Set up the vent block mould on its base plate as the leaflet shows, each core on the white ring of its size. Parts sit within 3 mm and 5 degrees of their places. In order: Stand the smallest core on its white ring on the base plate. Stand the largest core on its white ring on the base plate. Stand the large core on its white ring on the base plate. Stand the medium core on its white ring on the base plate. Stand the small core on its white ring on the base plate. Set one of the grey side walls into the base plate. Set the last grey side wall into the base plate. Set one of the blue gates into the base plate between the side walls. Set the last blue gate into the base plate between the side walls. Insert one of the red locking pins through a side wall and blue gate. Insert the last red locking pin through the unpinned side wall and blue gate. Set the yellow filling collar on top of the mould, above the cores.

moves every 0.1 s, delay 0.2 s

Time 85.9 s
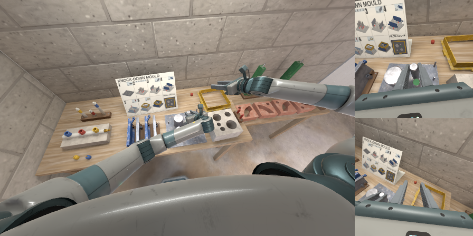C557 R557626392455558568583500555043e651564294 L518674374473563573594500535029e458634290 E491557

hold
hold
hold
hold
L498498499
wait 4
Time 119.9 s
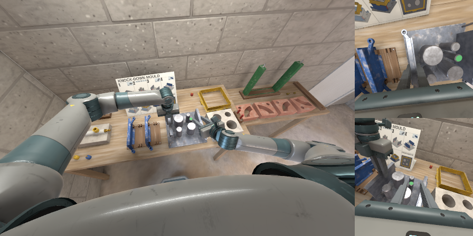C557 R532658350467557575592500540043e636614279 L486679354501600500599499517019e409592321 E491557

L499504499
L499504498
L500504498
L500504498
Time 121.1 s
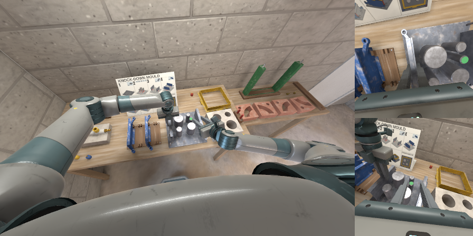C557 R532658350467557575592500540043e636614280 L486685355502600500599498516019e411595320 E491557

hold
hold
L500499499500500500515
hold
L499500498
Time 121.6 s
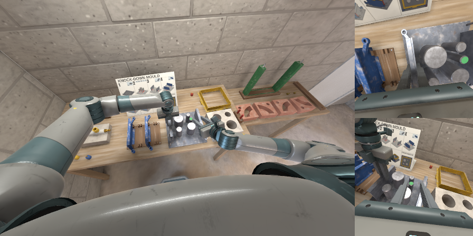C557 R531658350467557575592500540043e636614279 L486685354502600500599498517018e410595319 E491557

hold
L498499498
R494500501500497503500 L499491499
R487502504500494507500 L499481499
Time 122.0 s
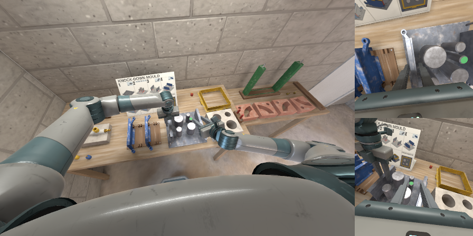C557 R531659350467557575592500540043e636614280 L486685355502600500599498516033e410595320 E491557

R480504506500490512500 L498465500502501500500
R474505507499487515500 L497452500504502501500
R474505506498487515500 L494449499506503501500
R477504505498488513500 L490453499507504501500
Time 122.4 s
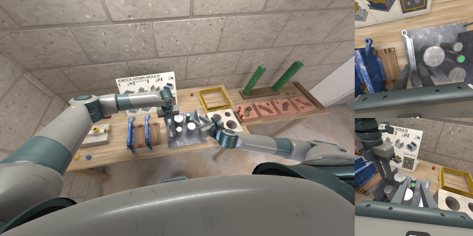C557 R529659351460555574590505544043e637613280 L486680355502600500599498516033e409593320 E491557

R480503503497489511500 L487460499508504501500
R481503502497489510500 L486463499508504501500
R481502502496489509500 L483466499508504501500
R482502503495490508500 L479469498509504501500
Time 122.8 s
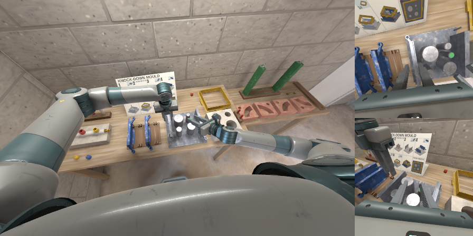C557 R521661354443549566581519555043e637611281 L484666355501600507599498512033e404585322 E491557

R482502502495490508500 L476471499510504501500
R481502502494490507500 L474473498510504501510
R479502502493490507500 L471476498510505501500
R478501502492490505500 L469479497510505501500
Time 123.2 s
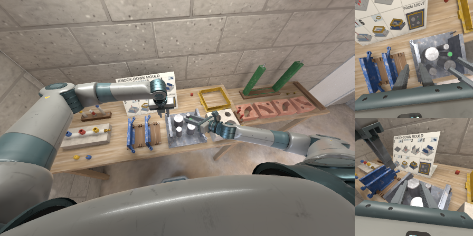C557 R516662355432546557572529563043e637609285 L478656355500599517600498508033e396579321 E491557

R477500502491490504500 L468482497511505501500
R477500502491490503500 L467483497511505501500
R476500502490491501500 L466485497511505501500
R476500502489492498500 L466488497511505500500
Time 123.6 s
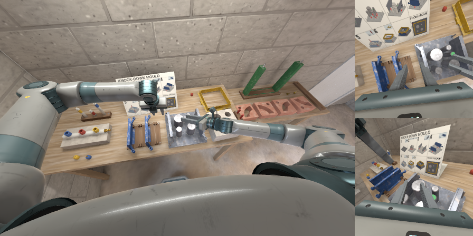C557 R509663356423545545563539567043e635605294 L469649354501596528600499503043e386575317 E491557

R475500501488493496500 L466491497511505500500
R475500501488494494500 L466492497512505500500
R476501501489496492500 L465493496512505500500
R478500500490497491500 L466494496512506499500
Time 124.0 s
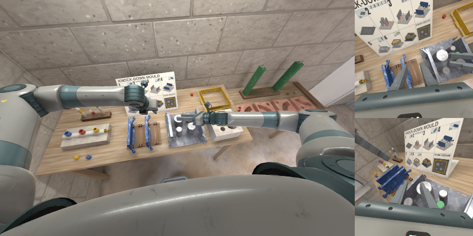C557 R503663356419548534557546568043e630597308 L460645354502592538600499498043e375572310 E491557

R479500499491499489500 L466495496511506499500
R480500499491499488500 L466495496511506499500
R480500498492501487500 L466496496511505499500
R481500497493502487500 L465497496512505499500
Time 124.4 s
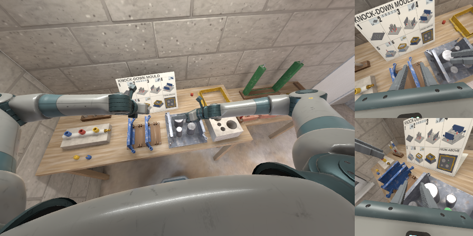C557 R495664357423559524558550564043e621587323 L449643353505586550600499491043e364572299 E491557

R482500496494503487500 L465498496512505499500
R482499495495503487500 L465497496512505499500
R482499495496504487500 L465497496511505498500
R481498494497505487500 L465498496510505498500
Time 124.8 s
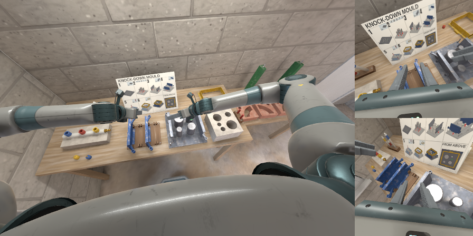C557 R489664357431569520565547560043e611580333 L439643352509580559599499486043e353572286 E491557

R481498494497506487500 L465498496510505498500
R480498494498507487500 L465498495510504498500
R481498493500507488500 L465498495510504498500
R481498492501508488500 L466499494509504498500
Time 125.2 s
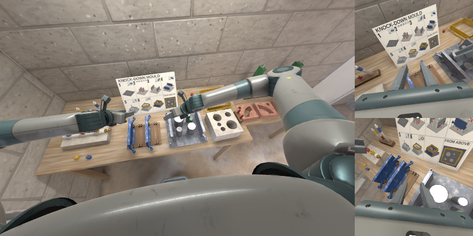C557 R483664355443580519574539554043e599576340 L427642352514572568598500480043e344571270 E491557

R481498492503508489500 L466499495508504499500
R481498492503509489500 L467499495508504499500
R481499492505509490500 L470500496507503499500
R481499491506509491500 L476501496505502499500
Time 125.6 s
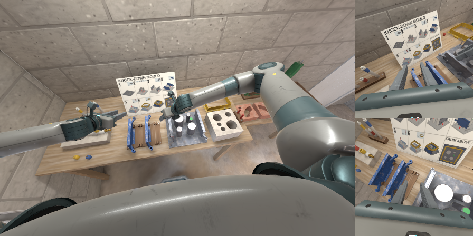C557 R478664354455586523582530548043e586576345 L417642351518565574597500476043e338569255 E491557

R481498491507509492500 L480502497504501499500
R481498491508509493500 L483503496503501499500
R482498491509509493500 L487502497
R482499490510509495500
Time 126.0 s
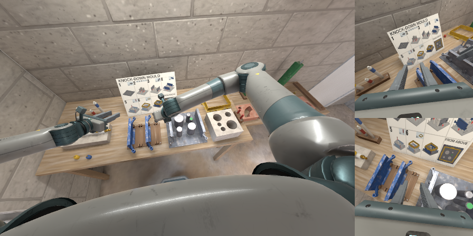C557 R471664351468589532590518541043e571578348 L408642350522559577596500473043e336567245 E491557

R482499489511509496500 L497500498501501500500
R483499489512508496500 L500500499
R483498489512508497500
R484498490513507498500
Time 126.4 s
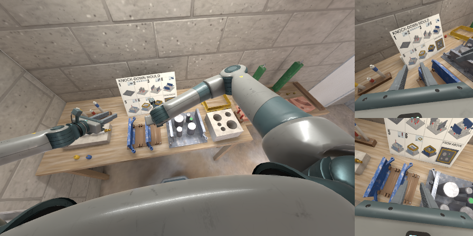C557 R465663349477587543594508533043e557581348 L404643349523558578596500472043e335567242 E491557

R484499489513506500500
R485499489513506500500
R485499489513505501500
R486499490514505501500
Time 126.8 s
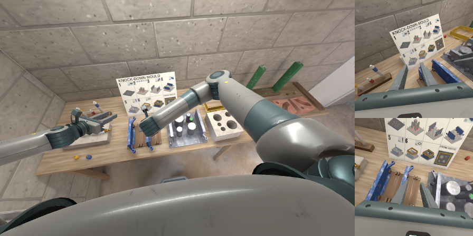C557 R459663346484581556597501526043e543586345 L404644349523557578596500471043e336567242 E491557

R486499490514504502500
R485499490514504502500
R484503490515504503500
R483507491515503504500
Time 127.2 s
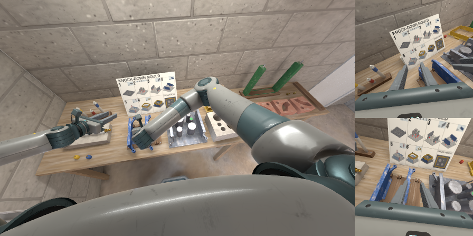C557 R454663343486572568598499521043e532591341 L404644349523557578596500471043e336567242 E491557

R487516496513502504500
R491523501
R497521504504501501500
R499514503
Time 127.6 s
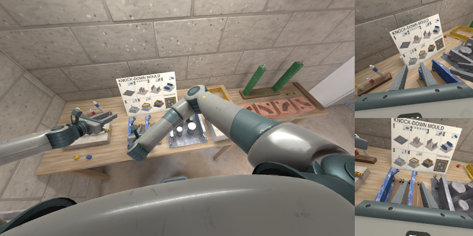C557 R449666340487560579599500517043e523597334 L404644349523557578596500472043e336567242 E491557

hold
hold
R501500499
hold
